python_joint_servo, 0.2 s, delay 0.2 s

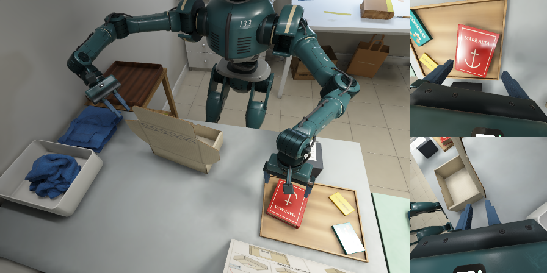R joints 100 55 -96 74 132 -71 -58, 567 -252 208, 17 66 -74, 96 -29 -4, 30. L joints 78 43 -69 68 68 -99 16, 577 360 95, 4 15 -99, -9 -99 -15, 110. Torso joints 353. Base. Camera 914 293 734, -52 -32 -79, -42 91 -9
right.servo_j([1.749, 0.952, -1.681, 1.298, 2.297, -1.231, -1.012])
right.gripper.move(0.030)
left.servo_j([1.358, 0.746, -1.211, 1.181, 1.191, -1.724, 0.279])
left.gripper.move(0.110)
torso.move(0.353)
base.move(0.000, 0.000, 0.000)

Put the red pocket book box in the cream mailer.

right.servo_j([1.684, 0.737, -1.592, 0.894, 2.388, -1.514, -1.393])
left.servo_j([1.373, 0.722, -1.221, 1.073, 1.170, -1.717, 0.190])
